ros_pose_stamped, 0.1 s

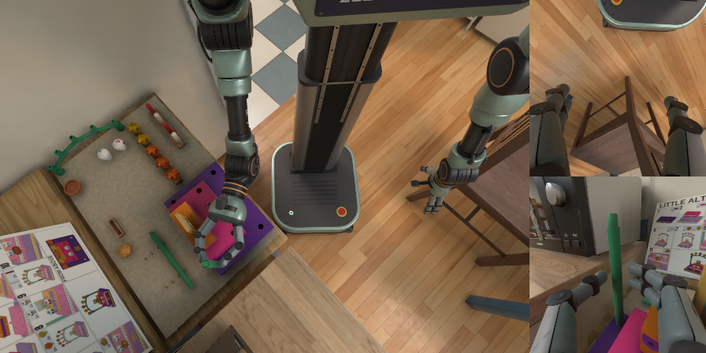R 367 -317 928, 96 -27 0, -27 -96 -1, 28, tips 0 -23 146, 12 22 147, -12 22 147. L 143 334 624, -3 12 -99, -100 1 4, 126, tips 0 75 145, 12 -74 147, -12 -74 147. Base. Camera 386 -156 1592, -30 -6 -95, 1 100 -7
right_pose: {position: {x: 0.3672, y: -0.3174, z: 0.9283}, orientation: {x: 0.702, y: -0.098, z: 0.699, w: 0.093}}
right_gripper: {position: 0.0278}
right_thumb: {thumb_x: 0.0000, thumb_y: -0.0231, thumb_z: 0.1456}
right_index: {index_x: 0.0115, index_y: 0.0215, index_z: 0.1465}
right_middle: {middle_x: -0.0115, middle_y: 0.0221, middle_z: 0.1469}
left_pose: {position: {x: 0.1435, y: 0.3336, z: 0.6245}, orientation: {x: -0.702, y: 0.710, z: 0.056, w: 0.031}}
left_gripper: {position: 0.1261}
left_thumb: {thumb_x: 0.0000, thumb_y: 0.0751, thumb_z: 0.1455}
left_index: {index_x: 0.0115, index_y: -0.0741, index_z: 0.1465}
left_middle: {middle_x: -0.0115, middle_y: -0.0741, middle_z: 0.1465}
base: {forward: 0.0000, left: 0.0000, turn_left: 0.000}

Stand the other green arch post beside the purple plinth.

right_pose: {position: {x: 0.3451, y: -0.3128, z: 0.9327}, orientation: {x: 0.702, y: -0.101, z: 0.699, w: 0.090}}
right_gripper: {position: 0.0282}
right_thumb: {thumb_x: 0.0000, thumb_y: -0.0231, thumb_z: 0.1455}
right_index: {index_x: 0.0115, index_y: 0.0217, index_z: 0.1465}
right_middle: {middle_x: -0.0115, middle_y: 0.0222, middle_z: 0.1469}
